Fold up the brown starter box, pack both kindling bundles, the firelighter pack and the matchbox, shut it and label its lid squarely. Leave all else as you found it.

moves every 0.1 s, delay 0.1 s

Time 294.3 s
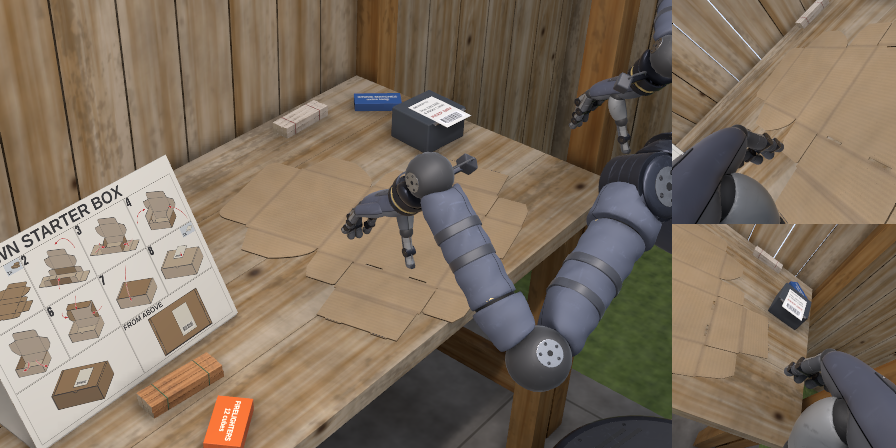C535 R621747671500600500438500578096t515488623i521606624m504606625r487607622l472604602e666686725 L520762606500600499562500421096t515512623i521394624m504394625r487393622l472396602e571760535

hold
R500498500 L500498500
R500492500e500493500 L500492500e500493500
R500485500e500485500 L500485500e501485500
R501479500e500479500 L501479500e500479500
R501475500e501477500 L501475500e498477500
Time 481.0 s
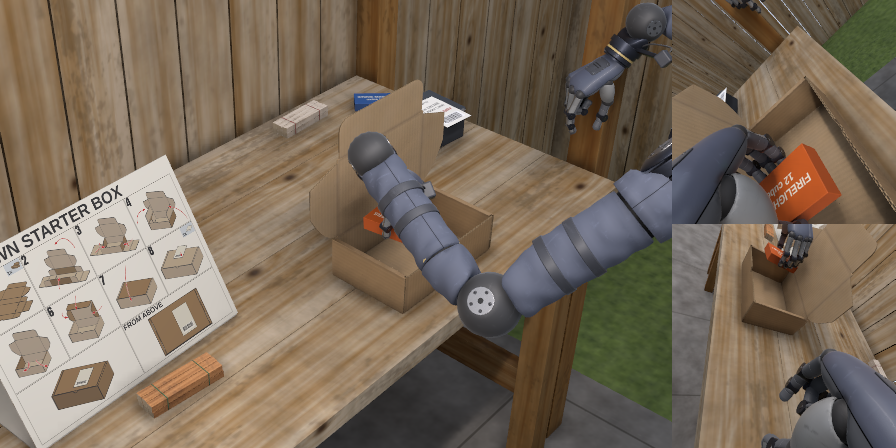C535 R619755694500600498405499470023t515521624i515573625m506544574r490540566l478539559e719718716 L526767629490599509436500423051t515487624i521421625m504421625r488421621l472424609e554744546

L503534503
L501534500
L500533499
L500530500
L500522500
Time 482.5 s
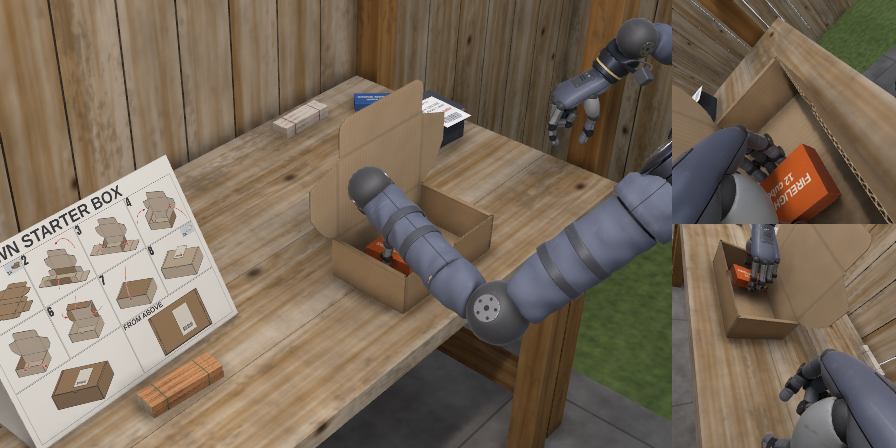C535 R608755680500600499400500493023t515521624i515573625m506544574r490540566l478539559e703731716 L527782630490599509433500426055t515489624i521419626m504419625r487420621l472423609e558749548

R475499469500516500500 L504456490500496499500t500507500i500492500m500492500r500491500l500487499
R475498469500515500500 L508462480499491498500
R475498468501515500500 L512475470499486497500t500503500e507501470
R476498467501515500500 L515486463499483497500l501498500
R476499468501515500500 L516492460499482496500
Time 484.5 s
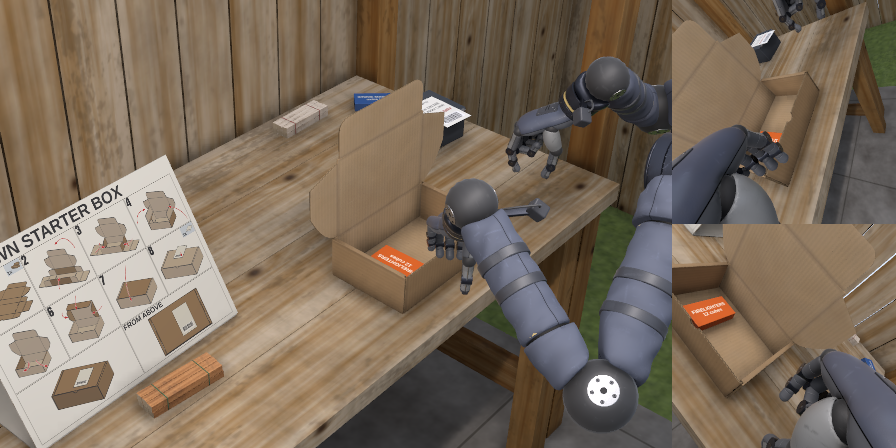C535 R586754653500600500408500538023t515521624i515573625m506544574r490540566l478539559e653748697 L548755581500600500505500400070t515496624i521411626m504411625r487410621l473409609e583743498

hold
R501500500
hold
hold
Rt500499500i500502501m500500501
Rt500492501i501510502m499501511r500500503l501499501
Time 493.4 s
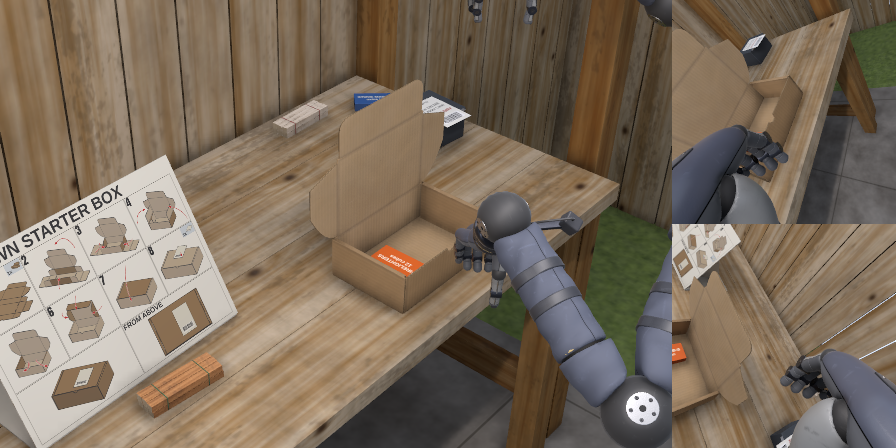C535 R572693683500600500401500513073t515503624i521591626m504591625r488592621l473593608e653695706 L558756574500600500504500400070t515496624i521411626m504411625r487410621l473409609e594743490

R500501501
hold
hold
hold
Re497503498
Re489513492
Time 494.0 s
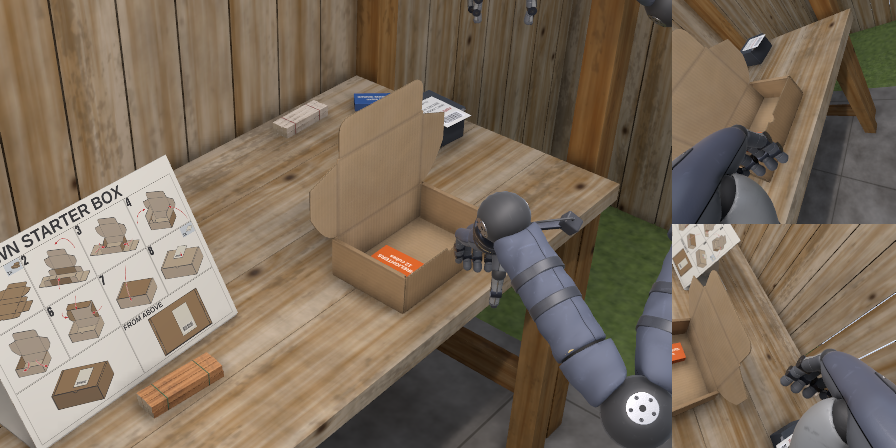C535 R572693683500600500401500513074t515502624i521591626m504591625r488592621l473593608e653696706 L558756574500600500504500400070t515496624i521411626m504411625r487410621l473409609e594743490

R499500499e484522487
Re482523484
Re481520482
Re482519481
R501500500e485513484
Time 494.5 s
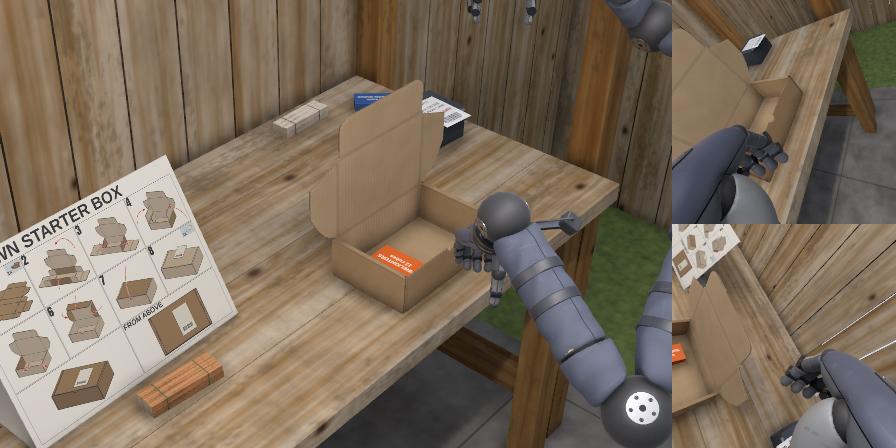C535 R572693683500600500401500513074t515502624i521591626m504591625r488592621l473593608e645705699 L558756574500600500504500400070t515496624i521411626m504411625r487410621l473409609e594743490

Re493506492
hold
hold
hold
B500500506
B500500521
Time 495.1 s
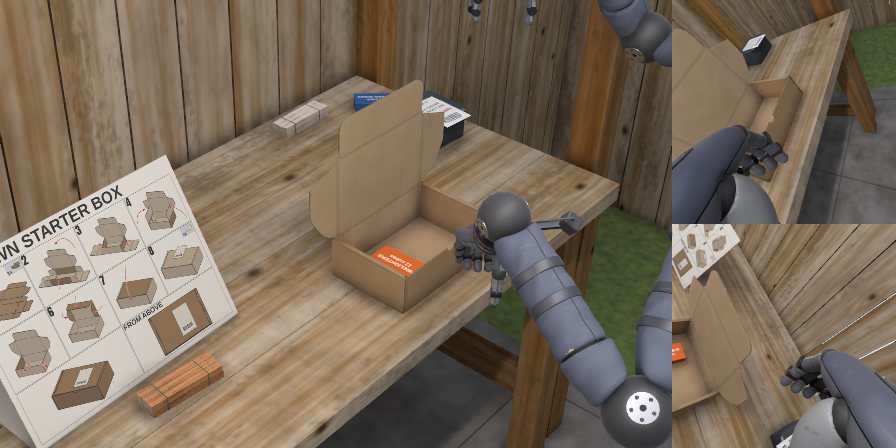C535 R572693683500600500401500513074t515502624i521591626m504591625r488592621l473593608e641709695 L558756574500600500504500400070t515496624i521411626m504411625r487410621l473409609e594743490

L500500499 B500500539
R499500497 B500500549
B500500546
L500500499 B500500532
B501500514
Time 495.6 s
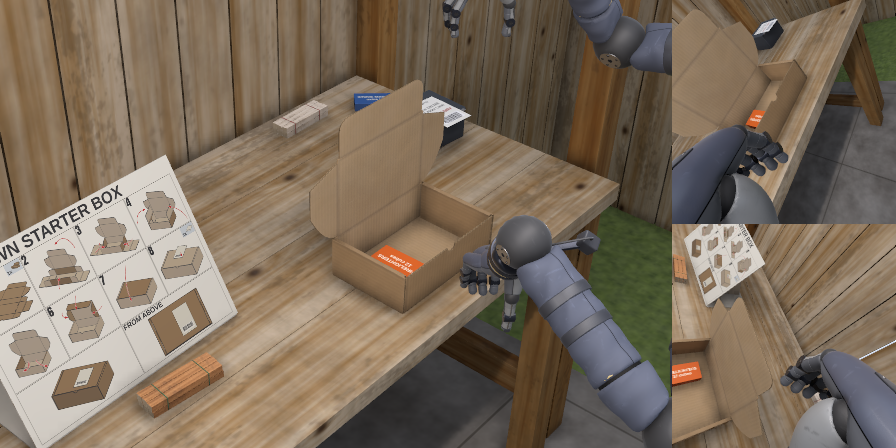C535 R559694667500600500400500500074t515502624i521591626m504591625r488592621l473593608e626709689 L560756557501600500518500402070t515496624i521411626m504411625r487410621l473409609e607743480

R502500505 L501499503 B507500504
B517500505
B529500511
B539501517
B548501521
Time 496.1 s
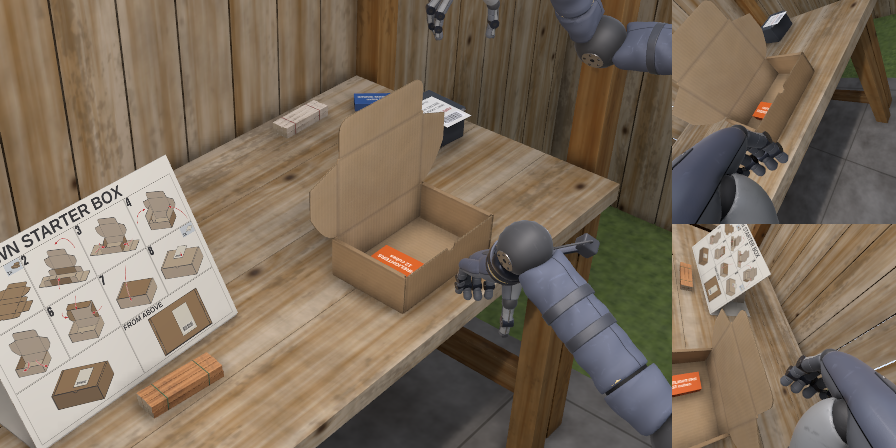C535 R551693666499600500400499496074t515502624i521591626m504591625r488592621l473593608e615709690 L556755556500600500522500402070t515496624i521411626m504411625r487410621l473409609e605743480

R497501500 B555501523
B561501525
B564502527
B565502528
B564502526
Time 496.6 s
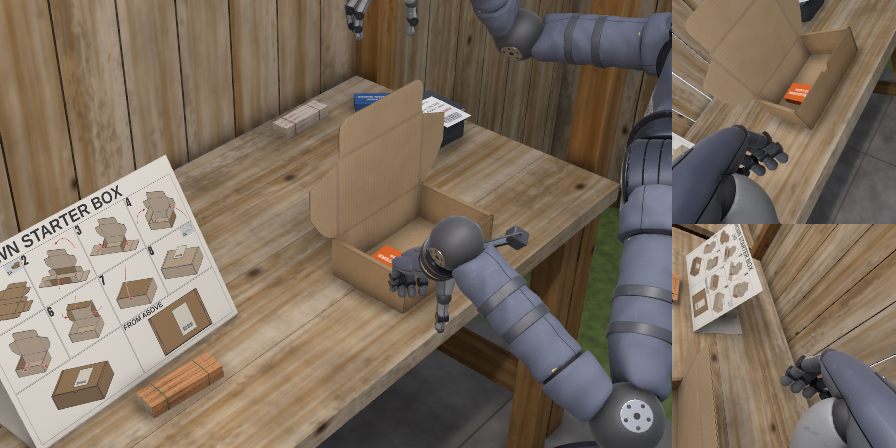C535 R515693668500600500401500486074t515502624i521591626m504591625r488592621l473593608e578709697 L530756559500600500531500405070t515496624i521411626m504411625r487410621l473409609e587743487

B561501524
B556501522
R502499500 B548501521
B539501518
R503498499 B530501512
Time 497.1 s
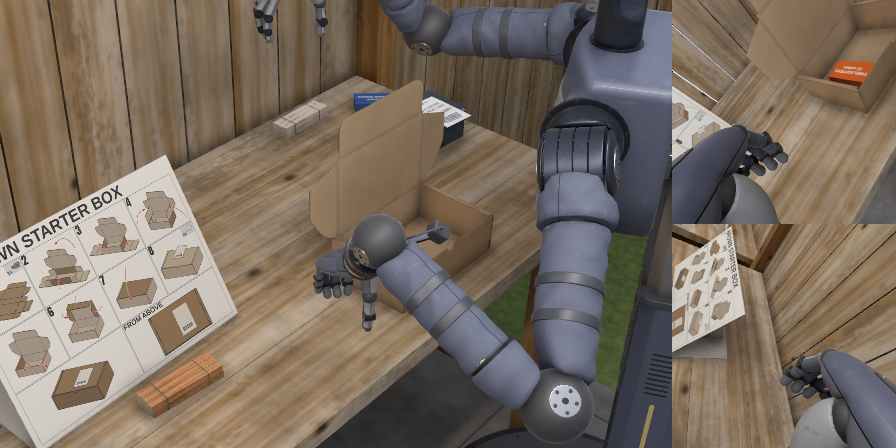C535 R477694666500600500403500477074t515502624i521591626m504591625r488592621l473593608e539709702 L503756559501600500540499408070t515496624i521411626m504411625r487410621l473409609e567743493

R504498499 B519500507
hold
hold
hold
hold
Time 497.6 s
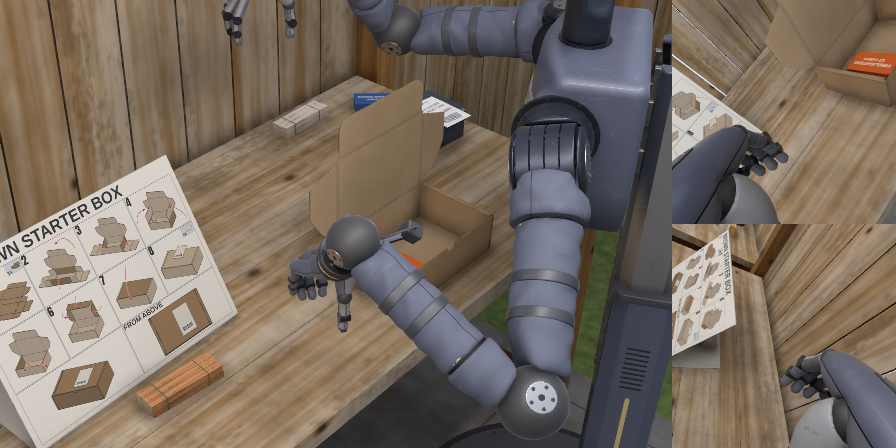C535 R467694665500600500403500475074t515502624i521591626m504591625r488592621l473593608e528709702 L496756559501600500542499409070t515496624i521411626m504411625r487410621l473409609e561743495

hold
hold
hold
hold
R506508521501505500500e513502525
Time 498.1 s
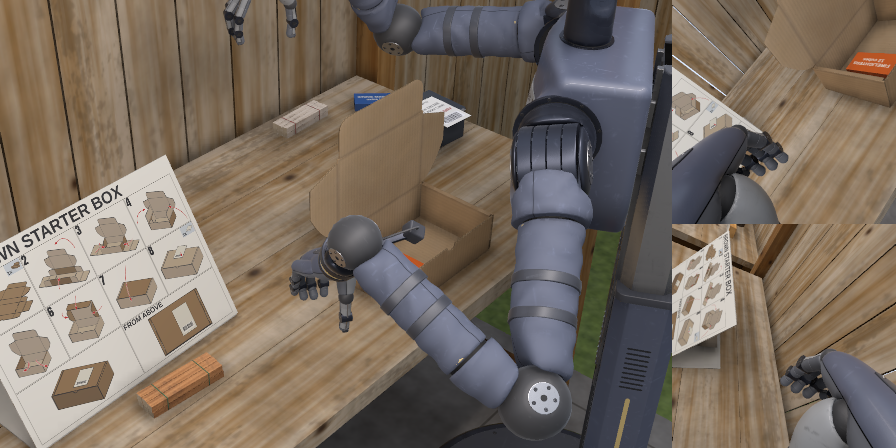C535 R468694665500600500403500475074t515502624i521591626m504591625r488592621l473593608e528709702 L497756558501600500542499409070t515496624i521411626m504411625r487410621l473409609e562743495

R509518542501510500500e526501547
R511522553501512500500e534500553
R512521553501511499500e537497549
R512520550502511499500e538493544
R511520548502511500500e536498535
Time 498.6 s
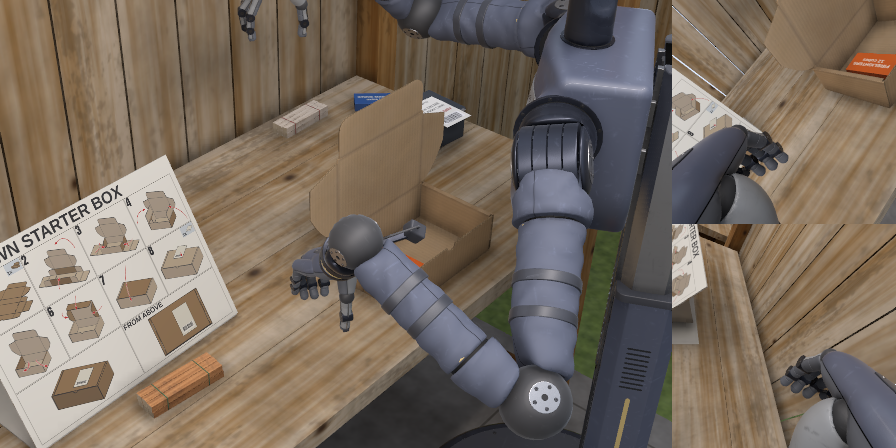C535 R473702685500600502400501490074t515502624i521591626m504591625r488592621l473593608e541709723 L497756559501600500542499409070t515496624i521411626m504411625r487410621l473409609e562743495

R511520548502511500500
R511522549501512499500
R510524550501512499500
R508526548502512500500
R506529545502511500500
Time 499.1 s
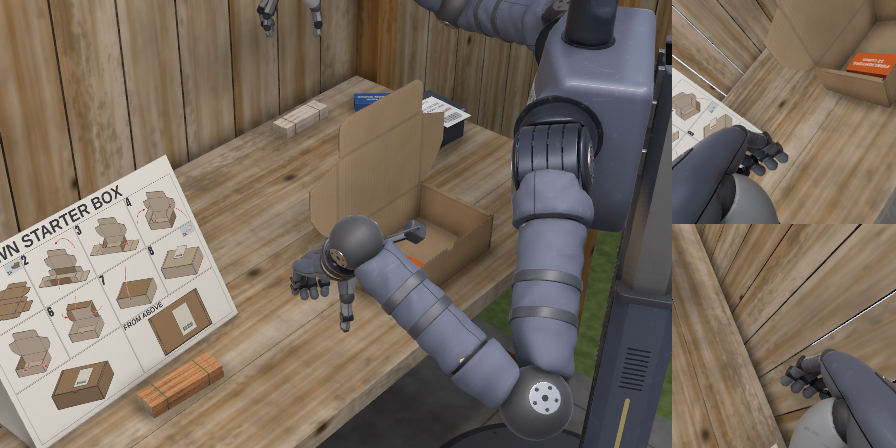C535 R478713709502600504401502510074t515502624i521591626m504591625r488592621l473593608e560712738 L497756558501600500542500409070t515496624i521411626m504411625r487410621l473409609e562743495

R504533542502511500500
R502537539502512499500
R500540537502512499500
R498543535502511500500
R498544533502511500500
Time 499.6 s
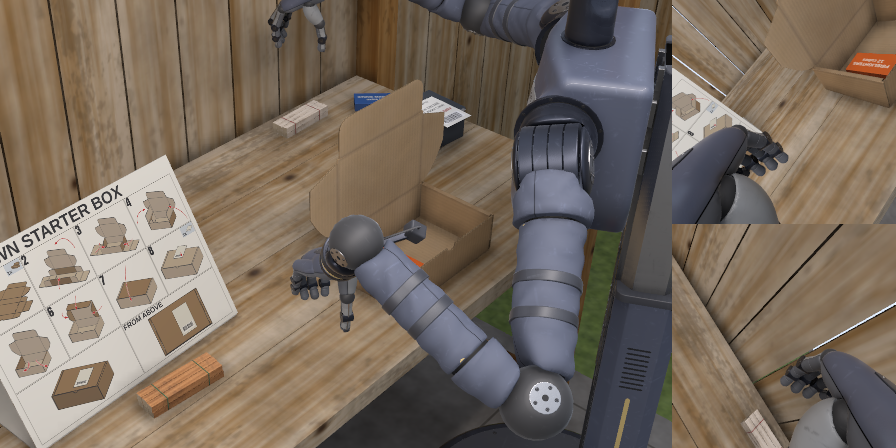C535 R481733735505600507406502534074t515502624i521591626m504591625r488592621l473593608e572718742 L497756558501600500542500409070t515496624i521411626m504411625r487410621l473409609e562743495

R497544532502511500500
R497543532502511500500
R497544532502511500500
R497544532502511500500
R497544532502511500500
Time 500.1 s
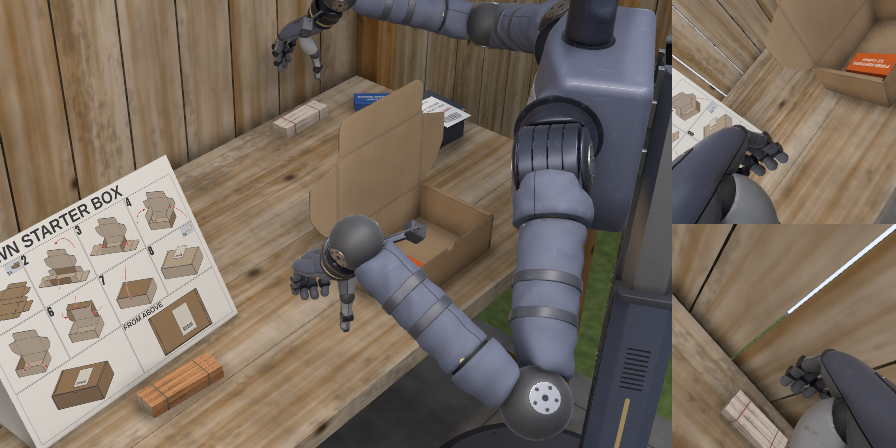C535 R480755752507599509414501551074t515502624i521591626m504591625r488592621l473593608e576725741 L497756558501600500542500409070t515496624i521411626m504411625r487410621l473409609e562743495

R497540530502510500500
R498525518502506500500
R499508506
hold
hold
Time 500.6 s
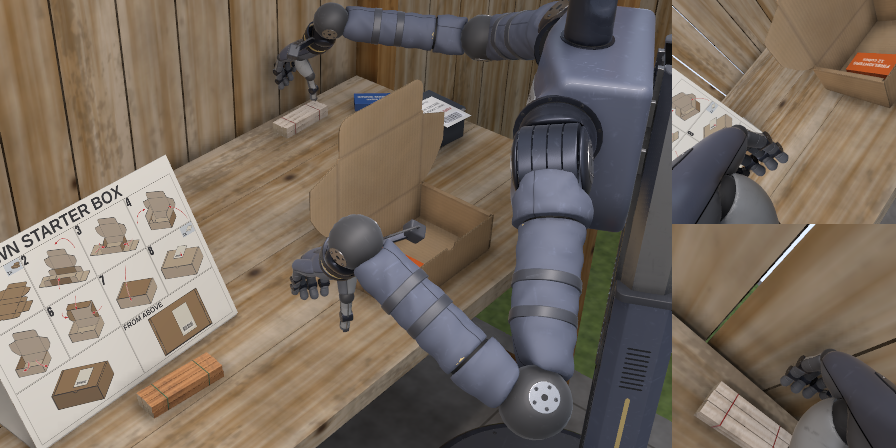C535 R478774766509599510423500564074t515502624i521591626m504591625r488592621l473593608e574730737 L497756558501600500542499409070t515496624i521411626m504411625r487410621l473409609e562743495

hold
hold
R500512501t500505500i500496500m500495500r500495500l500490502
R500524502
R500529502500501500500m500495500r500495500
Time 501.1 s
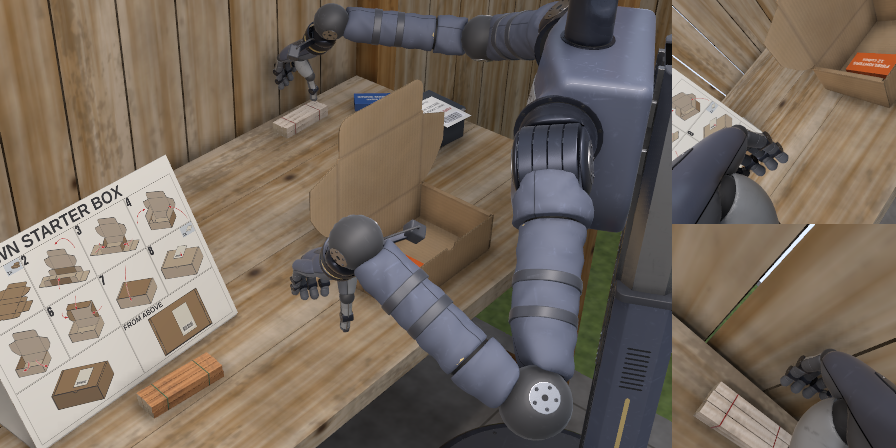C535 R478775766509599511423500564072t515503624i521590626m504590625r488591621l473591608e574730737 L497756558501600500542500409070t515496624i521411626m504411625r487410621l473409609e562743495

R500527502t500504500i500496500m500495500r500495500l500495500
R500523501t500504500m500495500r500495500l500496500
R501518500t500504500i500496500m500495500r500495500l500496500
R500514499t500504500i500496500m500495500r500495500l500496500
R500512500t500504500i500496500m500495500r500495500l500496500
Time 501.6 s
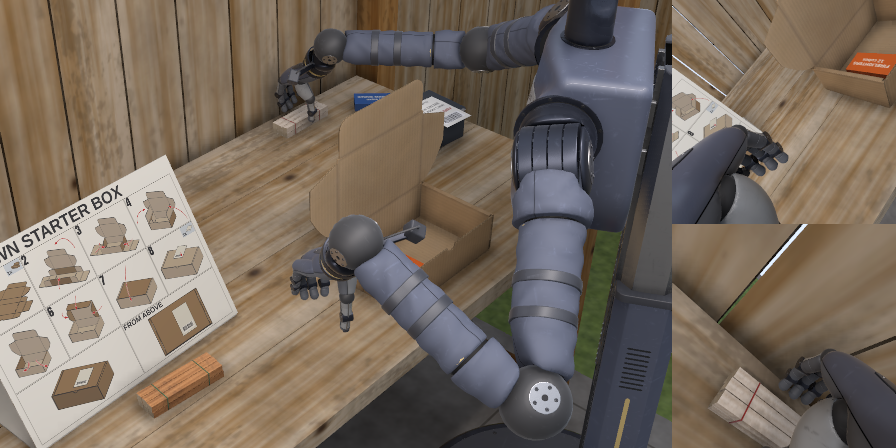C535 R479789767509599511424500565058t515510624i521584626m504582625r488582621l473580609e573735734 L497756558501600500542500409070t515496624i521411626m504411625r487410621l473409609e562743495

R500507500t500504500i500496500m500495500r500495500l500496500
Rt500504500i500495500m500495500r500495500l500496500
Rt500504500i500495500m500495500r500495500l500496500
Rt500504500i500495500m500495500r500495500l500496500
Rt500505500i501494500m500495500r500495500l500495500
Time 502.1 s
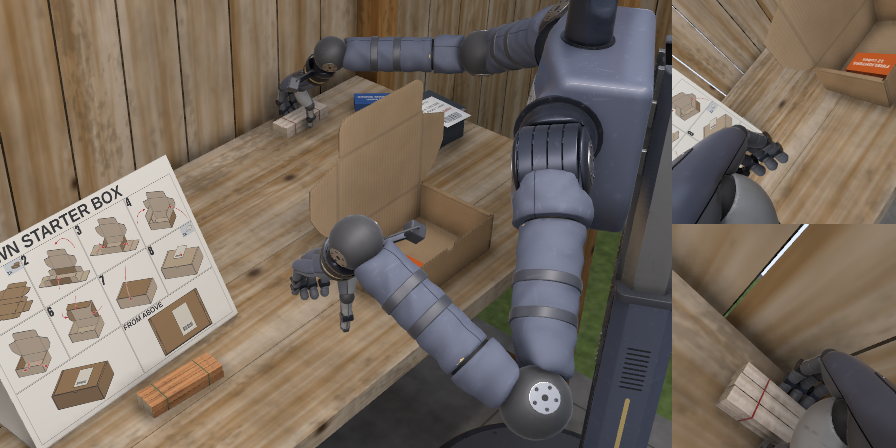C535 R478792766509599511424500565045t515516624i520577626m504574625r488575621l472574609e573736733 L497756558501600500542500409070t515496624i521411626m504411625r487410621l473409609e562743495

Rt500505500i501494500m500495500r499495500l500495500
Rt500499500i500494500m500500499r500495500l500495500
Rt500502500i500499500m500499500r499500500l500498500
R500499500t500508499i500497499m500498499r500499500
R501493500t501514498i500496499m500496500
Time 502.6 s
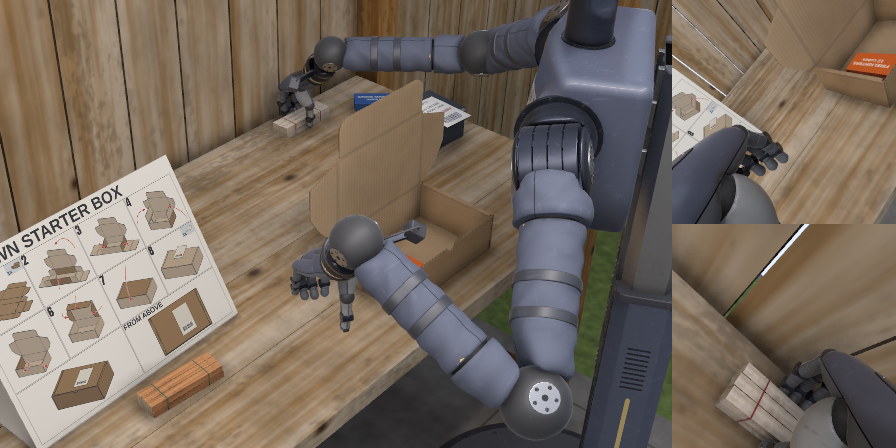C535 R478792766509599511424500565041t515516625i521571626m504571625r487569622l472567609e573736733 L497756558501600500542500409070t515496624i521411626m504411625r487410621l473409609e562743495

R502484499t501516497i500493498m500496498
R504471497m500495499r501498499
R507461493t500515497i499492498m500494498r501497499l500499500
R508457488500498500500
R506458483499496500500r500498500e508485511
